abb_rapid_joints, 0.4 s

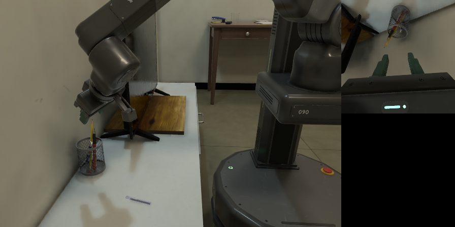R joints 65 64 60 123 -53 -93, 233 -645 227, -50 -50 -71, 83 -51 -22, 44. Torso joints 266. Camera 823 -389 481, -92 -7 -39, -7 100 -1
MoveAbsJ [65.2,64.4,60.5,123.3,-52.8,-93.4], vmax, fine, tool0;
g_MoveTo 44.4;
Set_torso [266.2];

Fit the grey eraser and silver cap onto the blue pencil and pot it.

Stop;
